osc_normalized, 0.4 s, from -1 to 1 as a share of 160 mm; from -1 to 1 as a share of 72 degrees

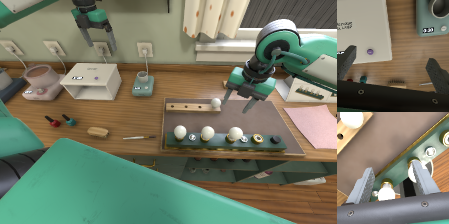R 474 -103 1034, 0 0 -100, -27 -96 0, 60. L 556 468 1119, 0 0 -100, 0 -100 0, 110. Base. Camera 126 26 1366, 58 20 -79, 32 -95 0

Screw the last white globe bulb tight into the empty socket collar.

[0.311, 0.146, 0.003, -0.001, -0.001, 0.611, -0.09, 0.000, 0.000, 0.000, 0.000, 0.000, 0.000, -1.00, 0.000, 0.000, 0.000]
